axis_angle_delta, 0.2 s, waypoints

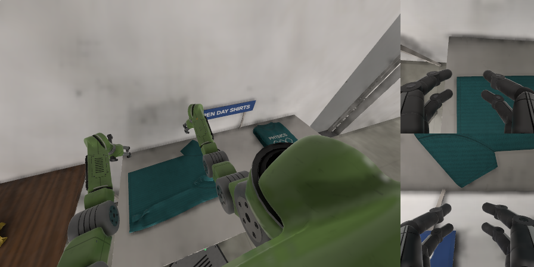R 700 -387 1019, 41 -11 -91, 25 97 0, 48, tips 18 -32 146, 18 32 147, -18 32 147, -18 -32 147. L 745 78 1020, 41 -11 -91, -26 -97 0, 48, tips 18 32 147, 18 -32 147, -18 -32 147, -18 32 146. Base. Head -34 46. Camera 101 -47 1681, 57 -39 -72, -57 -82 0

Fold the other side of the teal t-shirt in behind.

right position: 0.1 0.0 -0.8; rotation: -0.37 0.93 0.01 0.1; gripper: 4.8; thumb: 0.0 0.0 0.0; index: 0.0 0.0 0.0; middle: 0.0 0.0 0.0; ring: 0.0 0.0 0.0
left position: 0.1 0.0 -0.8; rotation: -0.65 0.76 0.10 0.1; gripper: 4.8; thumb: 0.0 0.0 0.0; index: 0.0 0.0 0.0; middle: 0.0 0.0 0.0; ring: 0.0 0.0 0.0
base: 0.0 0.0 0.0
